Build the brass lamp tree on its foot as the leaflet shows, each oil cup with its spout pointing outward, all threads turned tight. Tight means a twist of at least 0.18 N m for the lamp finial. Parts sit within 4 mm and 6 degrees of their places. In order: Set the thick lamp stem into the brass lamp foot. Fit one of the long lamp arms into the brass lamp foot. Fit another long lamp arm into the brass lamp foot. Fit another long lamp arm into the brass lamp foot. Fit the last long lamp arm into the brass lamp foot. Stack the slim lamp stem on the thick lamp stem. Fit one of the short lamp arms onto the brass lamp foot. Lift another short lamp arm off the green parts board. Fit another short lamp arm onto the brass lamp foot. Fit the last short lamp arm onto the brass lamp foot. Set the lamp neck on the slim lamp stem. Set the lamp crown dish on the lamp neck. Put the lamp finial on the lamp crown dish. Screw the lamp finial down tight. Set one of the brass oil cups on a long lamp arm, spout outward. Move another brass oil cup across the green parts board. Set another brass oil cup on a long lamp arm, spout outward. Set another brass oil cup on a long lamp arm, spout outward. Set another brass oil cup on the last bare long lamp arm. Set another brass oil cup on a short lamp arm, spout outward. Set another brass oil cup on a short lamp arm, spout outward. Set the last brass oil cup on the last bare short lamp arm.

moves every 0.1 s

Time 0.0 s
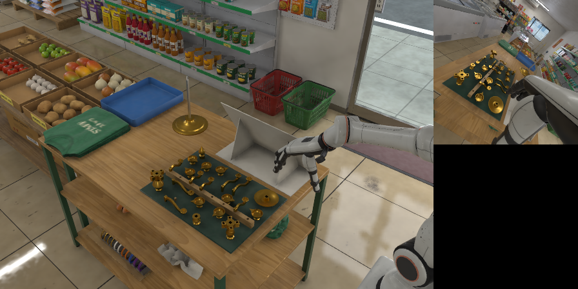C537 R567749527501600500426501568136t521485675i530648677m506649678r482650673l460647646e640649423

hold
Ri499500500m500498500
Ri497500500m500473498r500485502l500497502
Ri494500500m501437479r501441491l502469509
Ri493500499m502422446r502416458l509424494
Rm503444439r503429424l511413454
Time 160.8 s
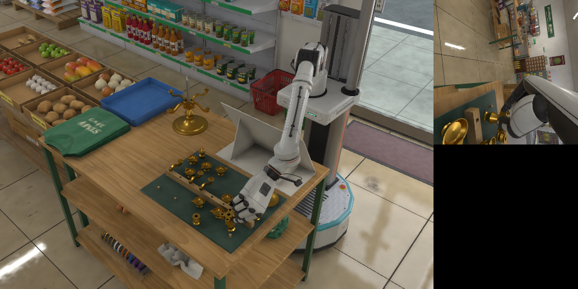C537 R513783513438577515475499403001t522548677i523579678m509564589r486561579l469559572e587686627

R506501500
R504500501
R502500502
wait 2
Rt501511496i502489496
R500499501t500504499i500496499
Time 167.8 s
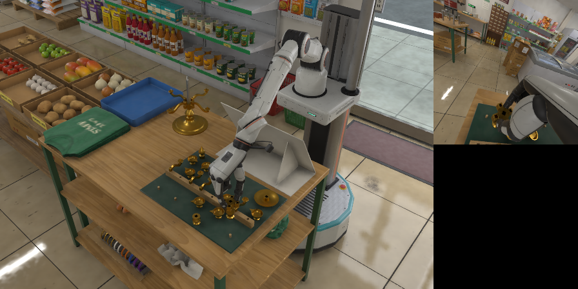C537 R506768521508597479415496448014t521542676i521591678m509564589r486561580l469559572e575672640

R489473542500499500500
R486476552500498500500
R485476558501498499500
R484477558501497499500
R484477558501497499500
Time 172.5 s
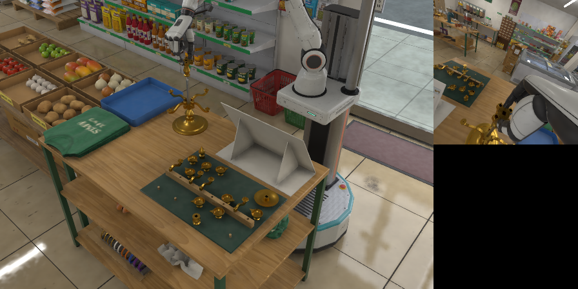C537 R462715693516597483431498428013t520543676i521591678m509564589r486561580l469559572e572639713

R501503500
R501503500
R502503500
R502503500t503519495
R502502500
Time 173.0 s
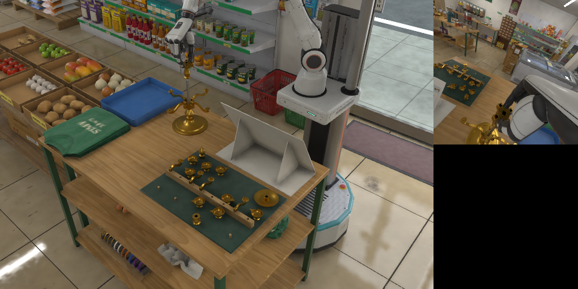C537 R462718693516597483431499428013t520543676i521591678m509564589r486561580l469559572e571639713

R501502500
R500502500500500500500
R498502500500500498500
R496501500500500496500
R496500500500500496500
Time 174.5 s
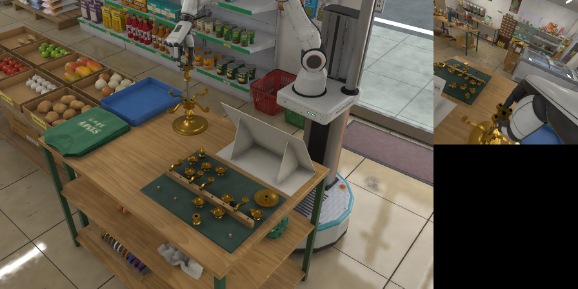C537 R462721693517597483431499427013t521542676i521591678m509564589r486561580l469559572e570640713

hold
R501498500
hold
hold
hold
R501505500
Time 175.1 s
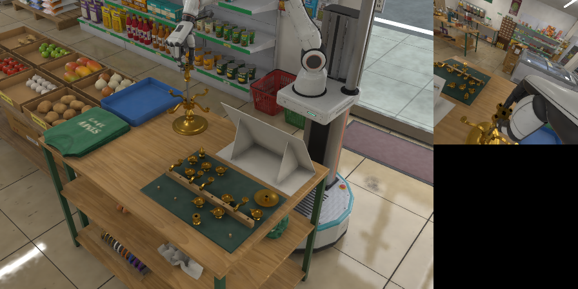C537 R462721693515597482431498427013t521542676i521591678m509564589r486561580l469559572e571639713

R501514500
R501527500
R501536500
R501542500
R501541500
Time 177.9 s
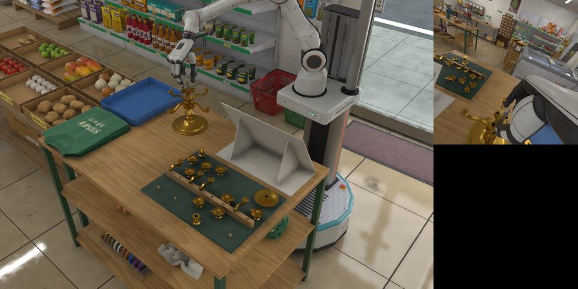C537 R462741691516597482431498428026t521533677i522600678m509562605r486557593l469556584e566642714

R503486491l501499501
R503488489500501500500
R503492491500501500500
R502495496
hold
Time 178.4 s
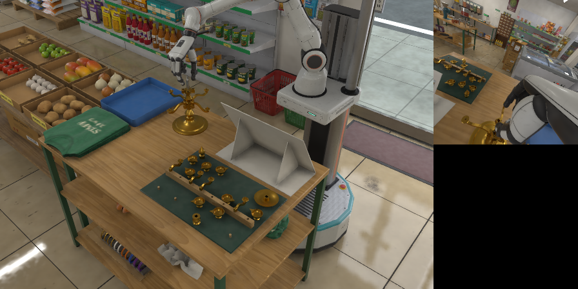C537 R463737687516597482429499430026t521533677i522600678m509561605r486557594l470555584e569640712

hold
hold
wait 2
Rt500495501i500507502m499500506
Rt500480503i503522503m498505529
Rt500466502i506536501m497535559
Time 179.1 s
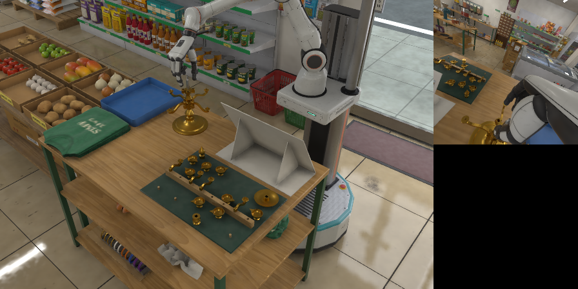C537 R463737687516597482429499429046t521521679i523615681m508562625r486557594l470555584e569640712

Rt501463499i507533499m499568564
Rt501473496i508525496m501579540
Rt500483496i507514497m503554512
Rm502526500
Rt500496499m501508499
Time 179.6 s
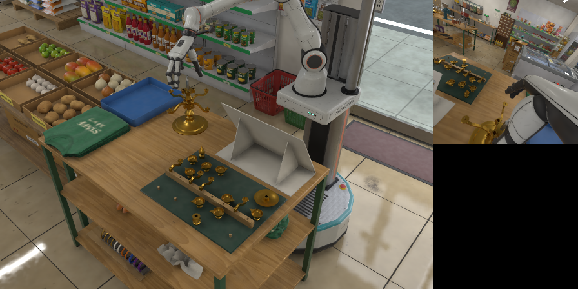C537 R463737687516597482429499429136t521484675i534649677m509648678r486557594l470555584e569640712

hold
R501499499
R502497495
R503495490t500503501i500495501m500497500
R505494483500501500500t500508501i500489501m500491500
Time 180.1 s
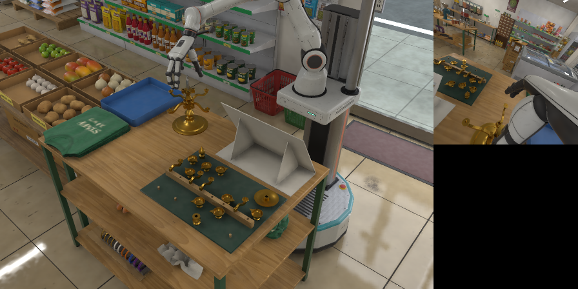C537 R463736684516597482429499430136t521486676i534645678m509648678r486557594l470555584e569640711

R506494476500503500500t500511501i500486501m500488500
R506494469499506500500t500511500i500488500m500488500
R508494464499508500500t500512500i500489500m500488500
R509493463499511500500t500512500i500489500m500488500
R509493464499513500500t500514500i500489500m500488500
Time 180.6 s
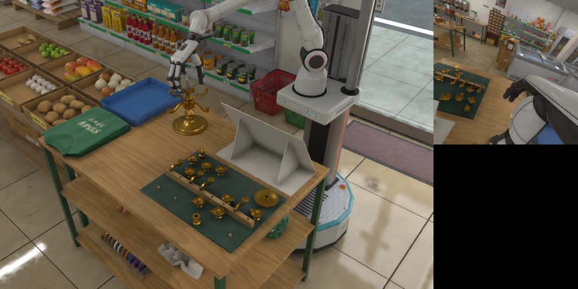C537 R466733666514597478419499441100t521505677i534625678m509627678r486557594l470555584e577636706

R507495467499514500500t500513500i500489500m500488500
R507497470499514500500t500512500i500489500m500488500
R507498472498513500500t500510500i500488500m500488500
R507500471498513501500t500510500i500488500m500488500
R507502471499513501500t500509500i500488500m500488500
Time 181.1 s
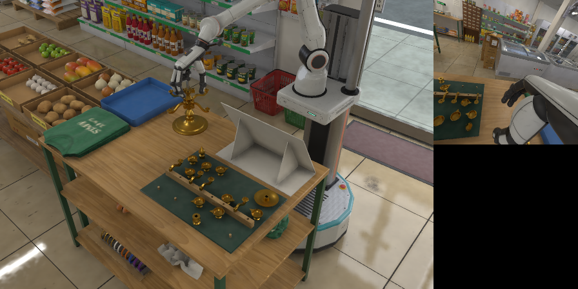C537 R469732649508596473407498464063t521523677i534607678m509608678r486557594l470555584e586633702

R507503472499513500500t500509500i500487500m500488500
R507505474499513500500t500509500i500487500m500488500
R507507474499512500500t500510500i500494500m500489500
R506506476499511500500t500510500i500495500m500495500
R505506479499510500500t500499500m500499500
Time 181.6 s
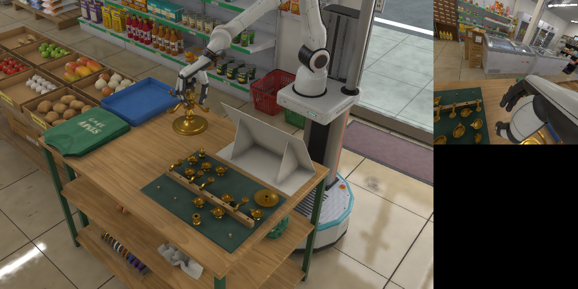C537 R471736635502595470401498486034t522537677i534593678m509593678r486557594l470555584e590632698

R505506481499509501500t500504499i500495499m500497499r500500499l500500499
R505507482499509500500t500503500i500499500m500498500r499500500l500500501
R505508482499509500500
R504508483499509500500t500503500r500500501l500500501
R504508483499509500500t500505499i499498499m500497499r500500499l501500499
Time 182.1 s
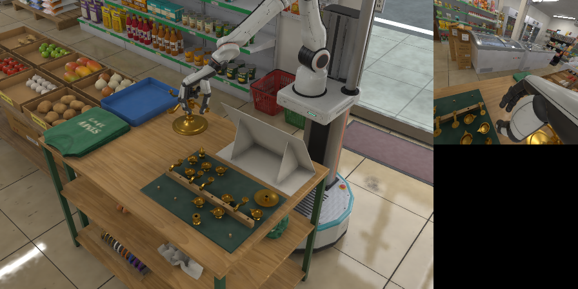C537 R473740625497595469400498503029t522540676i534591678m509591678r486557594l469555585e589633694

R504508482499510500500t500502500i500501500m500501500r501500500l501500500
R505511480499511501500i500501500m500501500
R505513479499511501500
R506516475499514500500
R507519469499517500500r499500500
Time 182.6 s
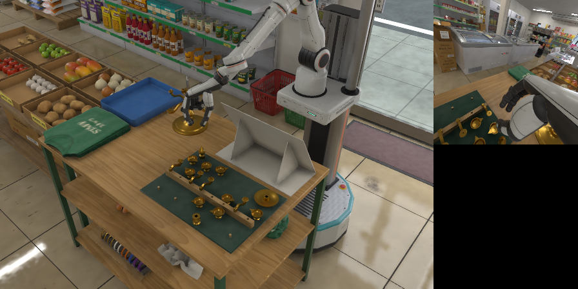C537 R475747612489594469403497526028t522542676i534591678m509592678r486557594l470555585e586636686

R507521466498518501500
R508523465498519502500
R508524466499519501500
R507523466499517501500
R506523469499514501500
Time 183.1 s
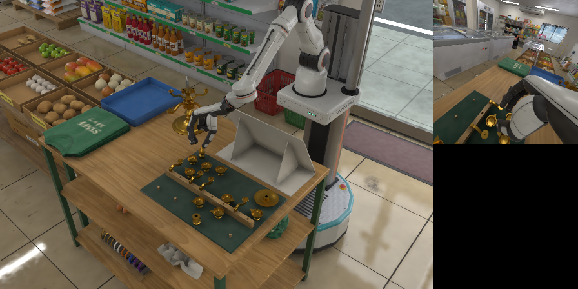C537 R478760593476593472418496557028t522542677i534591678m509592678r486557594l470555585e579646666

R505522474499511501500
R502521479499508500500
R500521483499506500500
R498520487499503500500
R497519489500502500500
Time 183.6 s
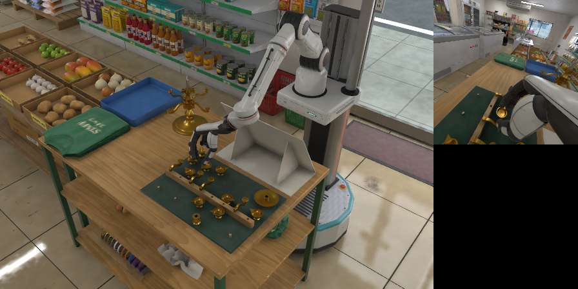C537 R478772582473593475426496567028t522542677i534591678m509592678r486557594l470555585e574658652

R496516493
R497512496
R498507499
hold
hold
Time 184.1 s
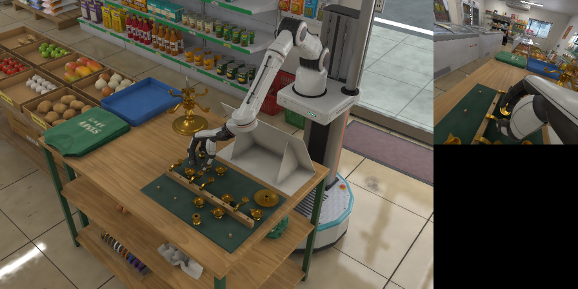C537 R476777580472593475426496567028t522542677i534591678m509592678r486557594l470555585e572663649

hold
hold
hold
R499499502
hold
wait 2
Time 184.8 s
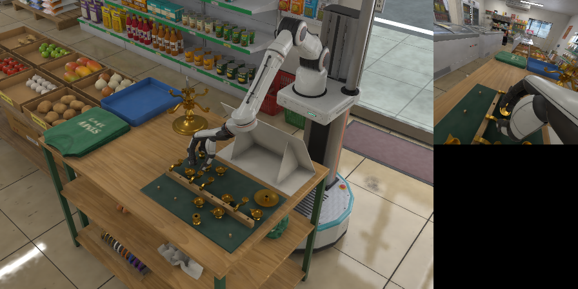C537 R476777581472593475426496567028t522542677i534591678m509592678r486557594l470555585e572663649

R498508499t500503500i500496500m500497500
R495517496i500498500m500499500l500500499
R493524495499501500500t501511497i499494498m500495498r500500497l500501497
R493522494t499500500i500499500m500500501r501500500l500500499
R495517496t500507498i500496499m500496499r500500498l500500499
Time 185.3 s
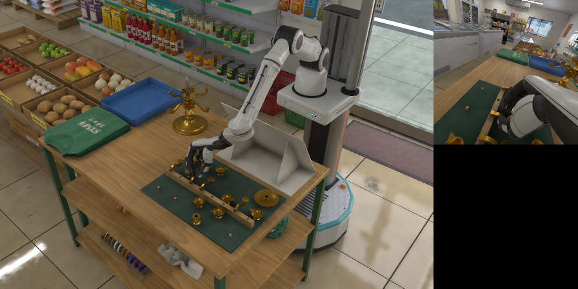C537 R473787578472593475427497568019t522548675i533587678m509589678r486557593l470556583e569670645

R497511498t499496502i501501501m500500501r500500502l500499502
R499505499t500501501i500496500m500495500
hold
R500500501t500504500i500496500m500496500
Rt500504500i500496500m500495500
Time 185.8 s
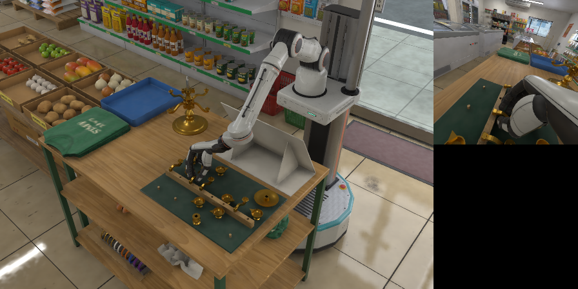C537 R472789577472593475427497568012t522550676i534583678m509583678r486557594l469555585e568673644

Rt500504500i500496500
Rt500504500i500496500m500495500
Rt500504500i500496500m500495500
Rt500499500i500501500m500499500
Rt501509497i499496498m500496498r500500498l501501498
Rt502519493i498492496m499492495r500500496l501501496
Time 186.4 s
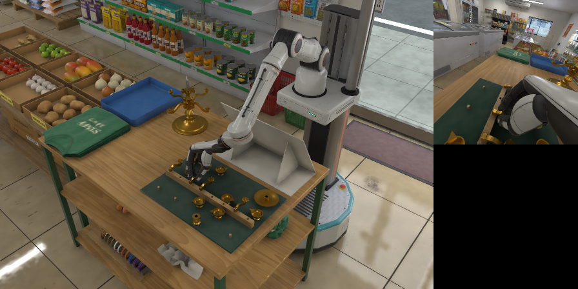C537 R472790577472593475427497568004t522553676i533579678m509579678r486557593l470556584e567673644

Rt502526490i498488496m499489494r500500496
Rr500500496l501501496
R501497501r500500496l501501496
R501493501r500500496
R501488501r500501496l500501497
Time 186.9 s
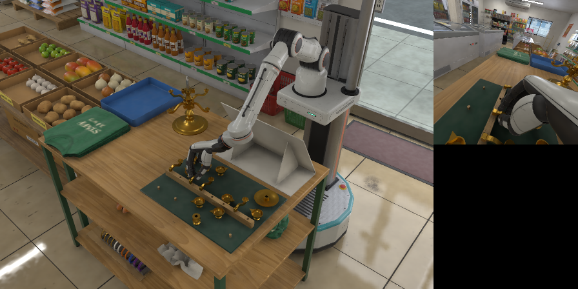C537 R472788577472593475427497568002t522555676i534578678m509578677r486557586l470557578e568672644

R501484501r500501496l500501497
R500482502
R500474503500499500500r500501496l500501497
R500467505
R499462509500498500500
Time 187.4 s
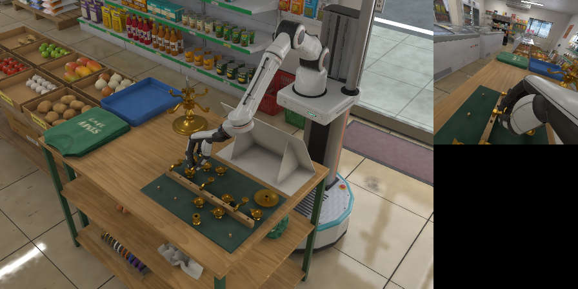C537 R472775578472592474426496567002t522555676i534578678m509578677r486558581l469559573e570666648

R499463514500498500500i497489495r499502498l500501499
R498463520500497500500
R498465525500496500500
R497470529500495499500
R497475532501494499500
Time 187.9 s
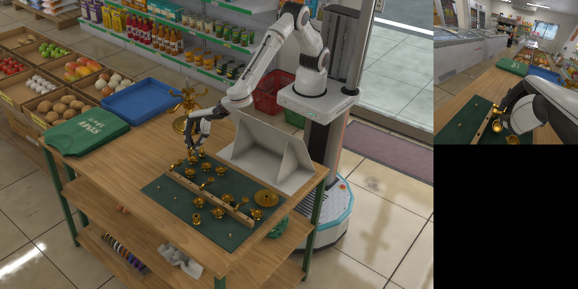C537 R471757590475593472421497561002t521555676i533578677m509578677r486560580l469560573e575652660

R497477537501494500500
R497480542500493500500
R495481549500492500500
R494480555500491500500
R495480558501490500500
